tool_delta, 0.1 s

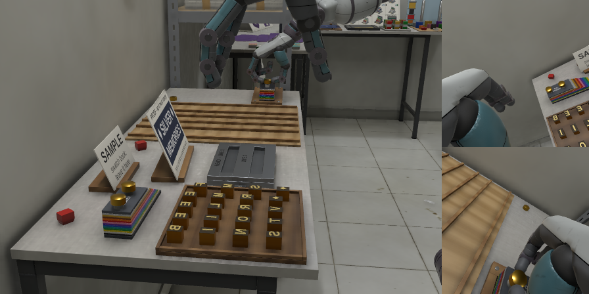R 150 350 1589, -1 100 -2, -98 0 21, 8, tips 23 37 133, 26 76 135, 9 54 82. L 62 123 645, 0 100 0, 100 0 5, 119, tips 22 14 152, 30 -130 154, 6 -130 154. Base. Camera 415, 0 34 94, 100 0 0

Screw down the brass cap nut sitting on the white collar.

R501499500499499537492t502507497i501492497m500500498 L500500500500500500500 B500500500
